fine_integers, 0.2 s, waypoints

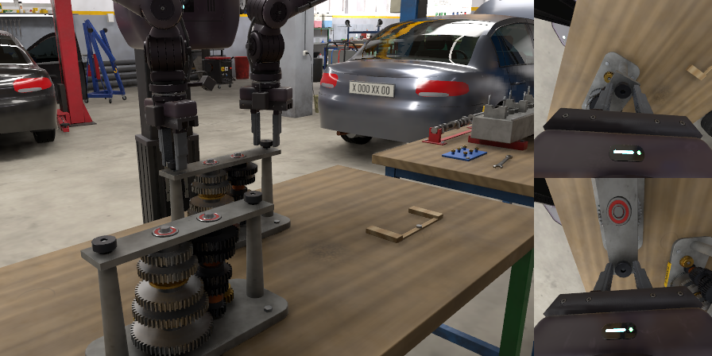R 405 -177 195, 0 1 -100, 98 22 0, 36. L 353 66 198, 0 0 -100, 79 61 0, 36. Base. Camera 1292 -513 439, -82 50 -29, 53 85 -1
40510,-17745,19538,-19576,-24515,-128,3592,35302,6647,19751,-13917,-28161,35,3593,0,0,0

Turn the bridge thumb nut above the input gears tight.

40528,-17703,19563,-15130,-27454,-116,3592,35315,6688,19696,-8946,-30104,31,3593,-10,11,1
